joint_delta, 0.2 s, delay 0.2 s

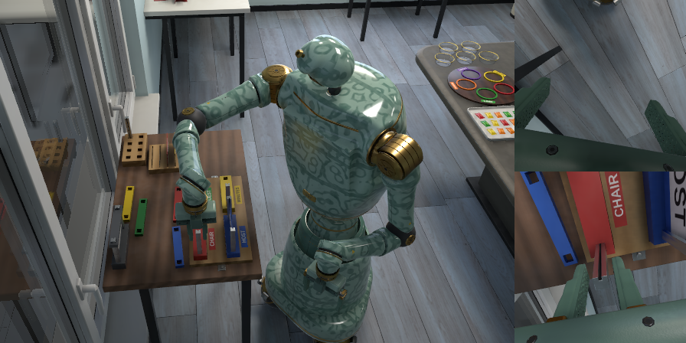R joints 92 16 -82 78 118 -115 44, 559 -67 891, 0 -1 -100, -82 57 0, 28. L joints -3 9 -7 125 61 -140 76, 318 234 685, 0 0 -100, -18 98 0, 110. Torso joints 255. Base. Camera 1097 775 2029, -50 -55 -67, -75 66 2

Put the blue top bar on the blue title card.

R508500499502511494506500 L500500500500499501499500 B500500500
